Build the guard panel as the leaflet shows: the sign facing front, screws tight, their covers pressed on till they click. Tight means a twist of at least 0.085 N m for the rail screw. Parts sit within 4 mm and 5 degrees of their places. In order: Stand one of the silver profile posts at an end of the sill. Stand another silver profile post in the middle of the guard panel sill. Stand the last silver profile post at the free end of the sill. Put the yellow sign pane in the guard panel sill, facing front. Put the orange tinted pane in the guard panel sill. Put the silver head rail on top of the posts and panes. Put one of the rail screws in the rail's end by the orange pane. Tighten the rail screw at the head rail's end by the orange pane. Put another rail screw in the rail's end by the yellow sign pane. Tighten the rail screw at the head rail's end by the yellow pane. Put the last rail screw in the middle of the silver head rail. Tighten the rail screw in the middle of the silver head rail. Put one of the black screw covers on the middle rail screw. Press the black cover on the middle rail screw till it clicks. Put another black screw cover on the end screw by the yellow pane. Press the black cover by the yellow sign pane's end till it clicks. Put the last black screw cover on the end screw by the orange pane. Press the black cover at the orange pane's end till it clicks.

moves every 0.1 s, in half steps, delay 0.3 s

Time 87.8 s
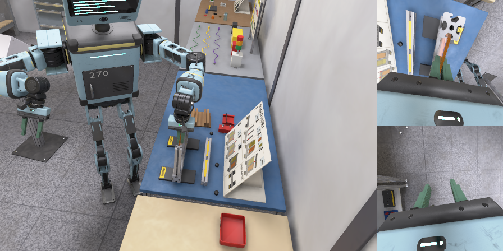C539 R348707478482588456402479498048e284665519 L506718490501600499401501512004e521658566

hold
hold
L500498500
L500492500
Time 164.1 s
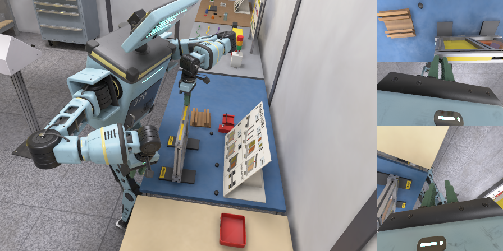C539 R465708431474595514418486445024e404657410 L512700542500600500455500411009e560643603

L499500498500614500500e504516498
L500500500500616500500
L500500500500616500500
L500500500500614500500
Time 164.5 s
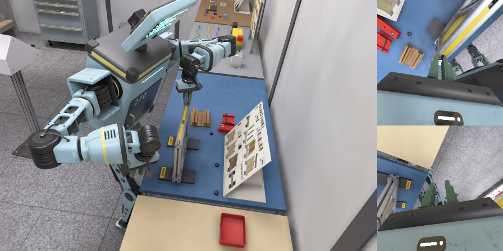C539 R465708431474595514418486445024e404657410 L512700542500600500403500476009e561648602

L498500501500614500500e502514495
L498500501500616500500
L498500501500616500500
L500500500500610500500
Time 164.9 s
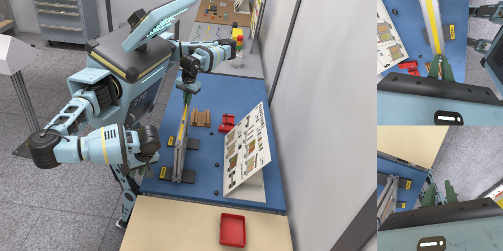C539 R465708431474595514418485445024e404657410 L512700542499600500419499558009e562652601

L500500500500582500500e500508496
L500500500500554500500
L500500500500540500500
L500500500500540500500
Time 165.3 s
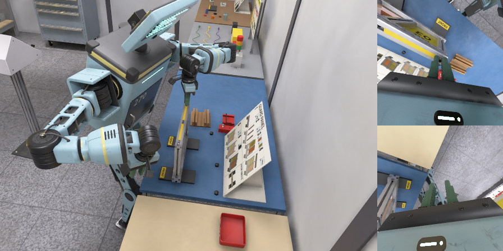C539 R465708431474595514418485445024e404657410 L512700542499600501490499600009e562656600

L500500500500538500500
L500500500500544500500
L501500502500570500500
L501502502500598500500e499510498
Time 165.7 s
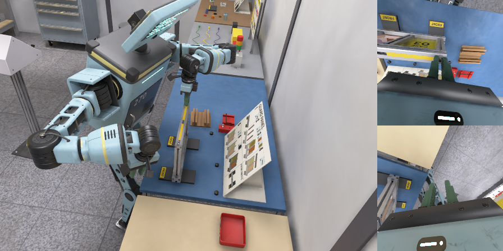C539 R465708431474595514418485445024e404657410 L512700542499600501527500596009e562657599

L501502502500612500500
L501502502500616500500
L501502502500616500500
L501502502500616500500
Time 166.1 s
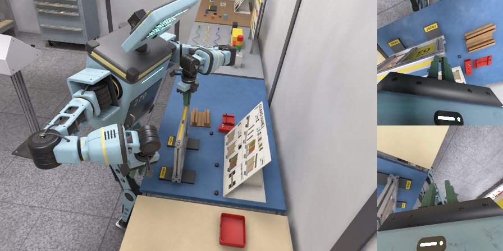C539 R465708431474595514418486445024e404657410 L512700542499600501571500571009e562659599

L501502502500616500500e499512498
L503502501500608500500
L503502501500566500500
L500502500500524500500
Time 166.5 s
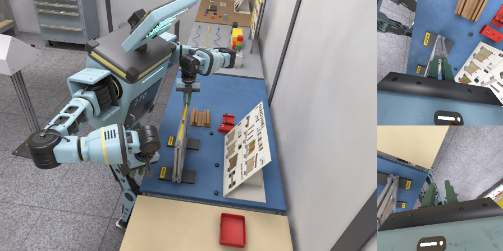C539 R465708431474595514418485445024e404657410 L512701542500600501600500492009e562663598

hold
hold
L501502502500498500515e500490504
L501500502500490500509e501476506
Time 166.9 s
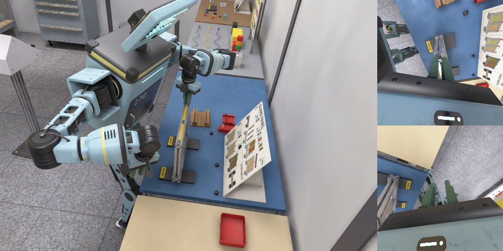C539 R465708431474595514418486445024e404657410 L512701542500600500582500443009e562665598

L500500500500450500500e502466508
L501498497499410498500
L501496497499390498500
L500498500500388500500
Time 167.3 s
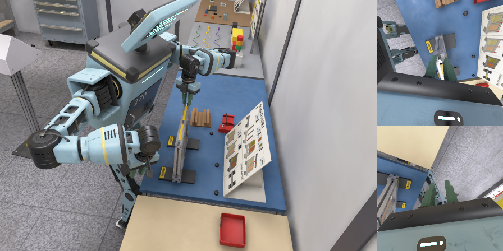C539 R465708431474595514418485445024e404657410 L512701542500600501584500445018e562663599

L500500500498388501500e499480507
L500500500498388501500
L500500500500388500500
L500500500500388500500
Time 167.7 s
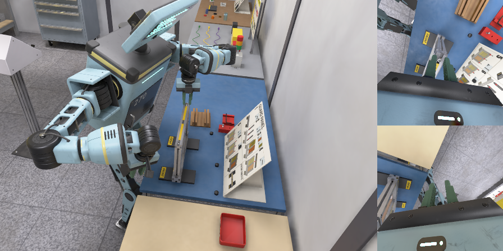C539 R465708431474595514418486445024e404658410 L512700542500600501599500517018e562658599

L500500500500388500500e497480504
L500500500500386500500
L500498500500386500500
L500500500500388500500
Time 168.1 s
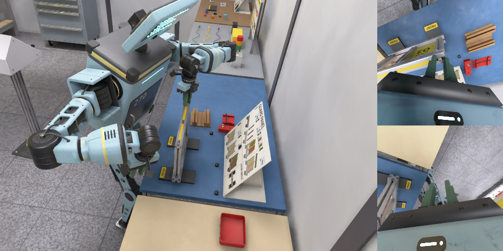C539 R465708431474595514418485445024e404658410 L512700542500600500553500585018e562654600

L499500498500388500500e497478504
L500500500500388500500
L500500500500388500500
L500500500500388500500
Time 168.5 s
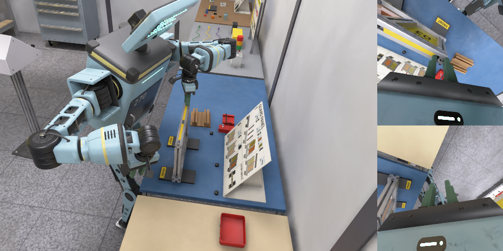C539 R465708431474595514418485445024e404658410 L512700542500600500472500596018e561650601

L500498500498386501500e495474507
L500500500498388501500
L500500500500388500500
L500500500500388500500
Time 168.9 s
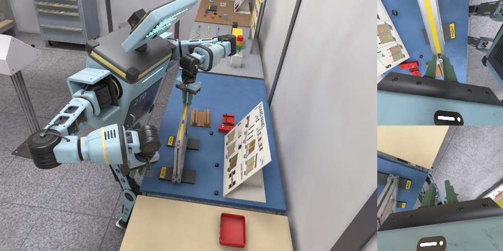C539 R465708431474595514418485445024e404657410 L512700542500600500410500543018e561646602

L500500500500388500500
L500500500498388501500e493476504
L500500500498386501500
L500500500500388500500
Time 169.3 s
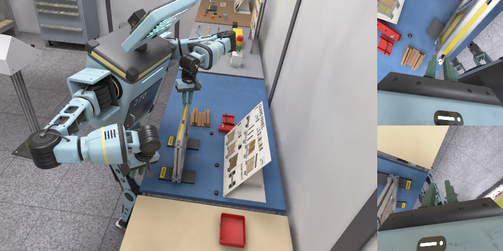C539 R465708431474595514418485445024e404657410 L512700542500600500408500461018e560641603

L500500500500388500500
L500500500500388500500e493472504
L500500500498388501500
L500498500498396501500
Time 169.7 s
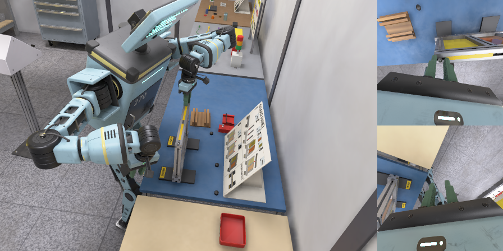C539 R465708431474595514418485445024e404657410 L512700542500600500468500405018e559637603

L500498500500434500500
L500500500
L500500500500496500500
L500500500
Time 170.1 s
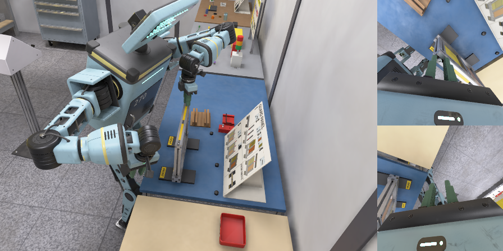C539 R465708431474595514418485445024e404658410 L512700542500600500548499412018e557632604

hold
L500500500500502500482
hold
L500500500500510500500
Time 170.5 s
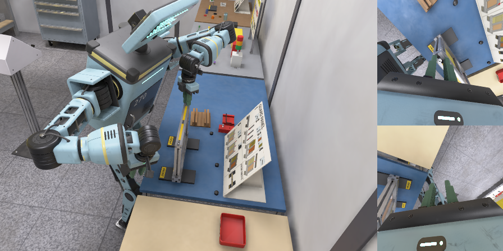C539 R465708431474595514418485445024e404658410 L512700542500600500557500418018e557631604

L500500500500550500500
L500502500500590500500e504514498
L500502500502608499500
L500502500502612499500
